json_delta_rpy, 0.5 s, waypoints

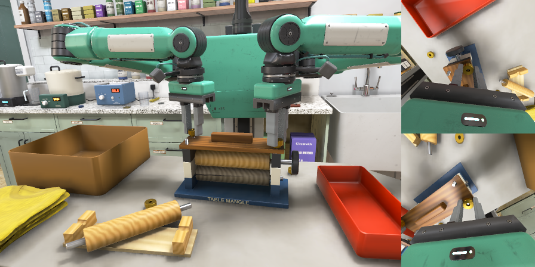R 490 -111 147, -1 -1 -100, -49 -87 1, 25. L 564 86 149, 0 0 -100, 82 -57 0, 25. Base. Camera 1138 32 334, -94 -18 -29, -17 98 -5

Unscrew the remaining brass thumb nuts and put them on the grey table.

{"right": {"position": {"x": -0.6, "y": 0.8, "z": 0.2}, "rotation": {"roll": 1.1, "pitch": -0.1, "yaw": 68.7}, "grip": 0.18}, "left": {"position": {"x": -0.4, "y": 0.1, "z": -0.8}, "rotation": {"roll": 0.5, "pitch": -0.3, "yaw": 68.7}, "grip": 0.19}, "base": {"forward": -0.1, "left": -0.1, "turn_left": 0.0}}
